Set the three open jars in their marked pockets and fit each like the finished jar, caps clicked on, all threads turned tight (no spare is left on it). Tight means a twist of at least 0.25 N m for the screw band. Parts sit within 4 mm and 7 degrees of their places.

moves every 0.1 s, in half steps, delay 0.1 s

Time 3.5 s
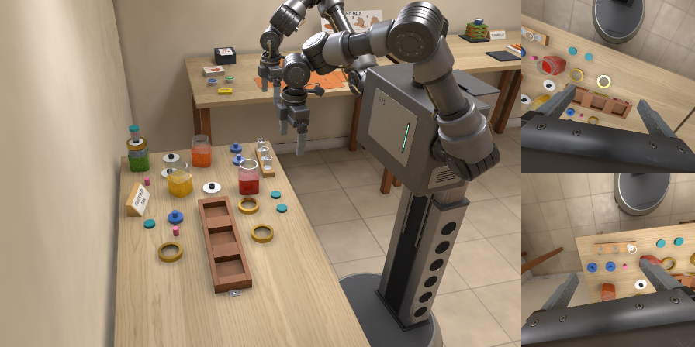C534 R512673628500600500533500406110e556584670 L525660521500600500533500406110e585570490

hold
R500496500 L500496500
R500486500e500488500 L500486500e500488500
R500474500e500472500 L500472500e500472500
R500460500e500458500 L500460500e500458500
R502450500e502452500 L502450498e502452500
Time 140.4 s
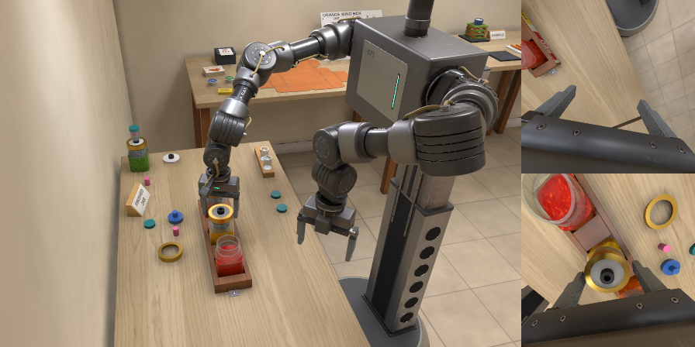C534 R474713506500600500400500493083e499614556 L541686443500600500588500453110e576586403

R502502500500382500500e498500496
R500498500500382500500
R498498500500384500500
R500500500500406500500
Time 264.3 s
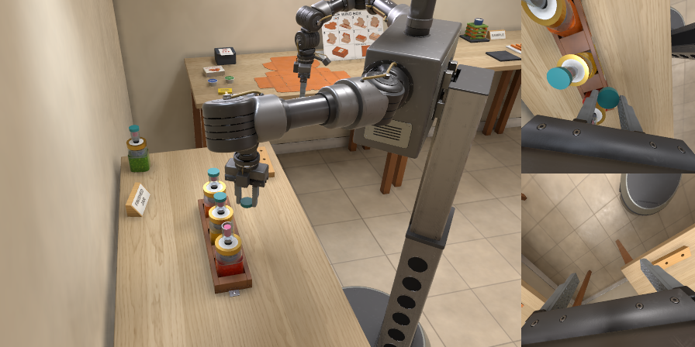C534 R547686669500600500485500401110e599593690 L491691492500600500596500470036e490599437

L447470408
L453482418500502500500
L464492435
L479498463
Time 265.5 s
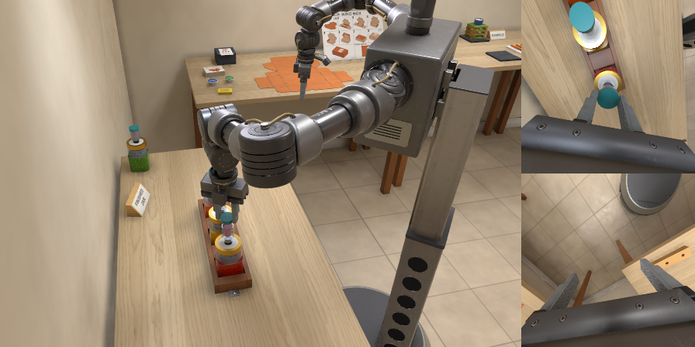C534 R547687669500600500485500401110e599593690 L481691474504599511595500469036e507605416

L500520500518500495500
L502514504
L504506512500500500500
L505504516496500502500
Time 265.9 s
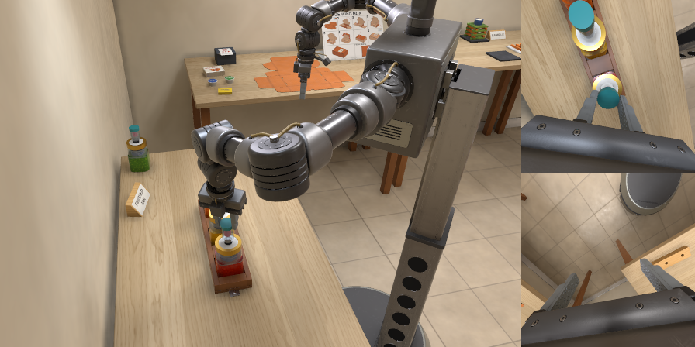C534 R547686669500600500485500401110e599593690 L481695474506598519595500469036e509607414

L504502512488500506500
L502502506478500507500
L500504502472500509500
L500504502472500509500
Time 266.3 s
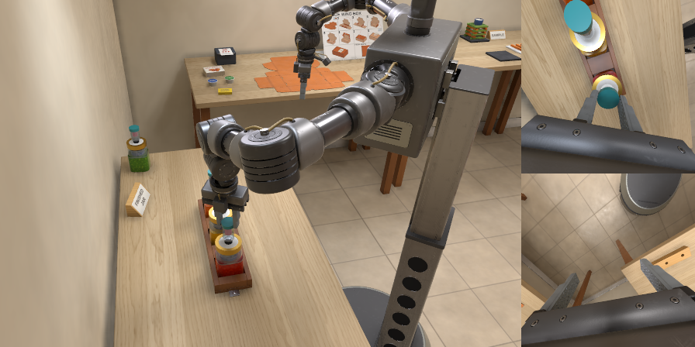C534 R547686669500600500485500401110e599593690 L481695475502600506595500469036e503605420

L498506498
L498508492496500502500
L498514490
L500518492
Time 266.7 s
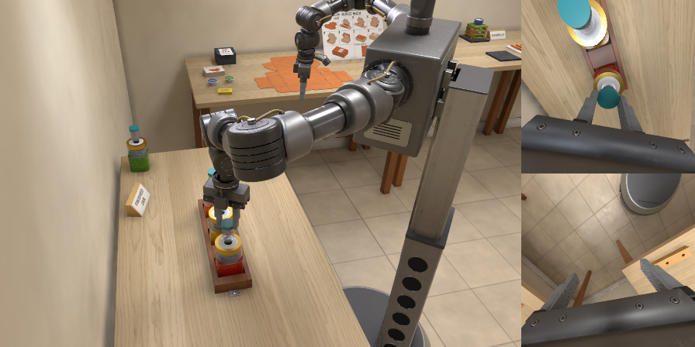C534 R548687669500600500485500401110e599593690 L481696474499600499595500469036e500605422

L500520498
L498524500
hold
L498520500
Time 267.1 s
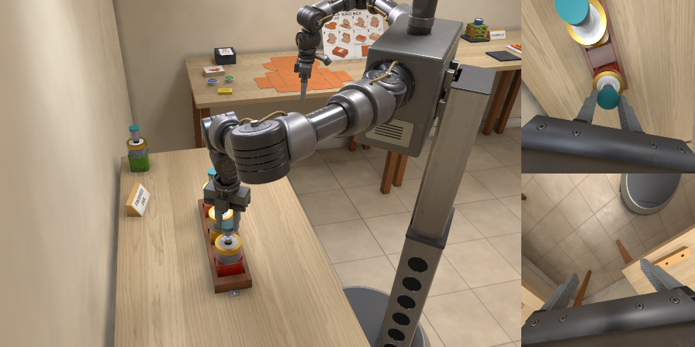C534 R548687669500600500485500401110e599593690 L481697474499600500595501469036e501605422

L498508498
L498496498e502490500
L498486498
L500476500
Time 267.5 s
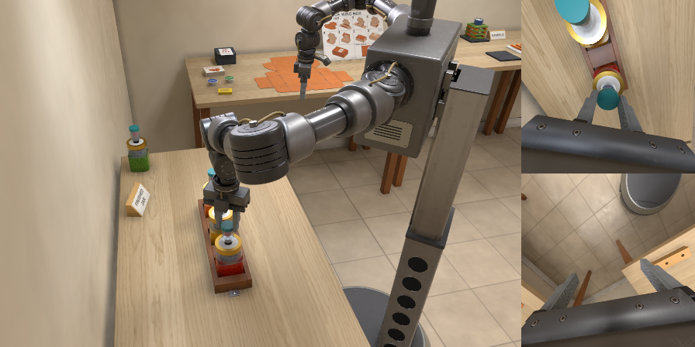C534 R547687669500600500485500401110e599593690 L481697474500600500595500469035e501604422

L502480502
hold
L500498500
hold
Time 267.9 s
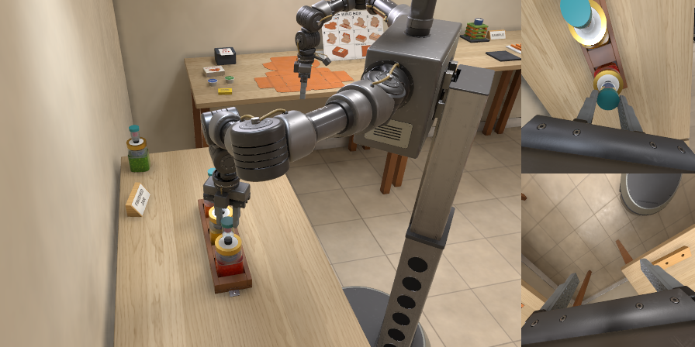C534 R548686669500600500485500401110e599593690 L481694474499600500595501469035e501603422

hold
hold
hold
L502510500
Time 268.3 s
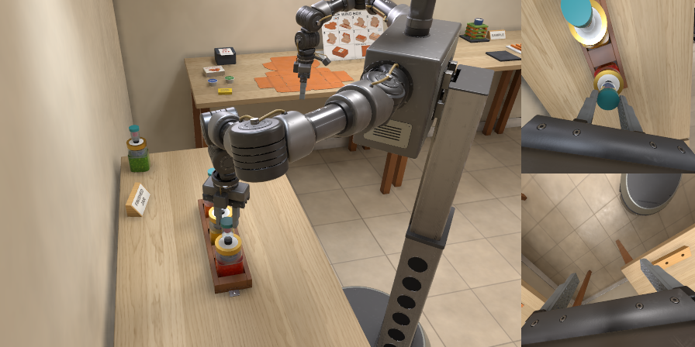C534 R547687669500600500485500401110e599593690 L481694474500600500595500469035e501603422

L500520500
L500522500
L500514502
L500506502
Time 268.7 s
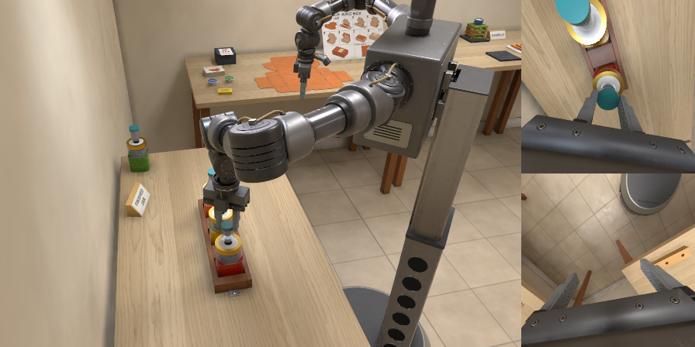C534 R547687669500600500485500401110e599593690 L481697474500600500595500469035e500604422

hold
hold
hold
L500504500500500498513
hold
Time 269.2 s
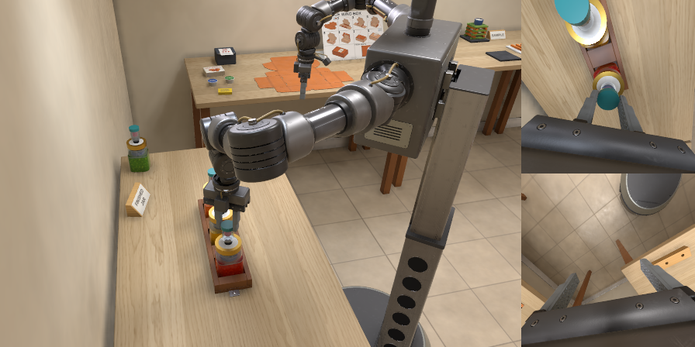C534 R548687669500600500485500401110e599593690 L481697474499600500595500469035e500604423

hold
hold
L502494500
L504468504
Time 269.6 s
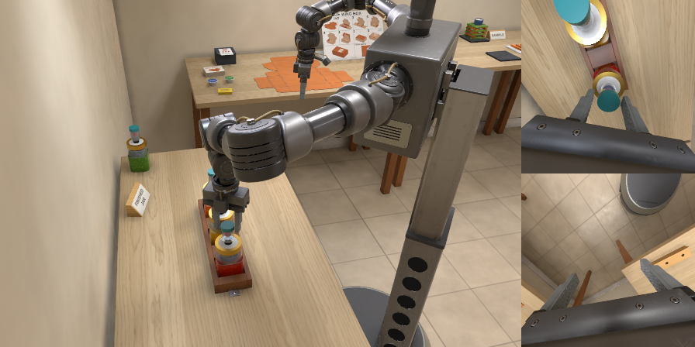C534 R547687669500600500485500401110e599593690 L481698474500600499595500469048e500604423

L506442512500500500540
L519438543500500500540
L532454573500500500540
L543476596500500500540e443466576
